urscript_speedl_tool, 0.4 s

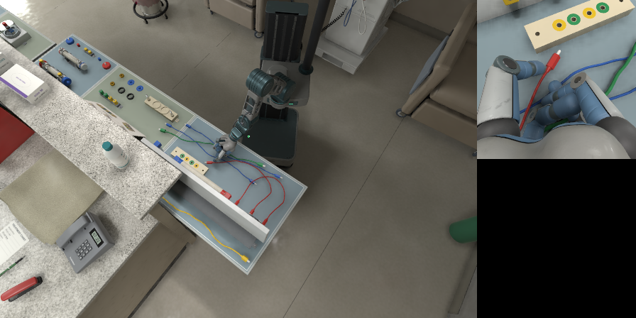R -164 1429 673, -61 73 -31, 12 47 88, 16, tips 0 -39 157, -17 0 125, 0 -4 145, 23 0 95. Base. Camera 2247, -3 91 41, 100 3 0

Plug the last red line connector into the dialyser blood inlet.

speedl(in_tool([0.013, -0.006, 0.021, 0.04, -0.03, -0.06]), a=5)
rq_move(254)
set_thumb([0.000, 0.000, 0.000])
set_index([0.000, 0.000, 0.000])
set_middle([0.000, 0.000, 0.000])
set_ring([0.000, 0.000, 0.000])
set_base([0.000, 0.000, 0.000])
